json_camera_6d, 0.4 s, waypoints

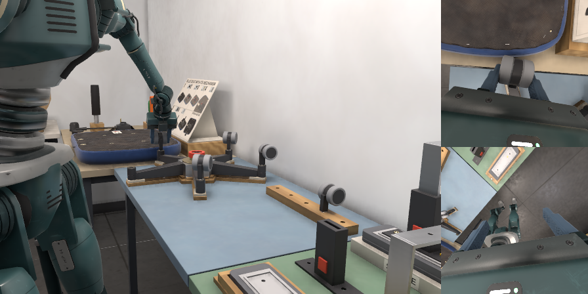R -69 -276 499, -1 98 20, -13 20 -97, 110. L -240 -29 1587, -16 75 64, 96 -4 28, 51. Base. Camera 391, 1 -98 -20
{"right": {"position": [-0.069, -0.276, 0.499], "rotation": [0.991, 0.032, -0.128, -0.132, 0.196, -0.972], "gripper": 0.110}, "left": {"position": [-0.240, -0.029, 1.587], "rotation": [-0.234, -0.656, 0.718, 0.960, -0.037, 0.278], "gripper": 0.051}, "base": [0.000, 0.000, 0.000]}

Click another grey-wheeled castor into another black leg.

{"right": {"position": [-0.069, -0.275, 0.499], "rotation": [0.991, 0.032, -0.128, -0.132, 0.197, -0.972], "gripper": 0.110}, "left": {"position": [-0.241, -0.028, 1.586], "rotation": [-0.241, -0.637, 0.732, 0.960, -0.046, 0.276], "gripper": 0.070}, "base": [0.000, 0.000, 0.000]}
